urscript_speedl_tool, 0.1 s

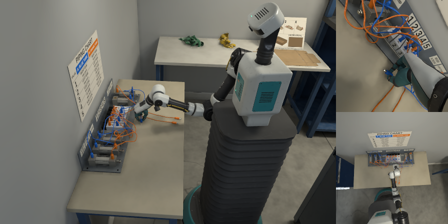R -144 987 1191, -2 99 14, -99 0 -15, 0, tips 15 36 124, 16 58 125, 7 44 65, -9 40 57, -21 40 52. Base. Camera 1864, 1 61 79, 100 -2 0

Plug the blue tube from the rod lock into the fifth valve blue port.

speedl(in_tool([-0.014, -0.135, -0.014, -0.06, -0.01, -0.42]), a=5)
rq_move(255)
set_thumb([0.000, 0.000, 0.000])
set_index([0.000, 0.000, 0.000])
set_middle([0.000, 0.000, 0.000])
set_ring([-0.001, 0.015, -0.010])
set_little([0.000, 0.000, 0.000])
set_base([0.000, 0.000, 0.00])
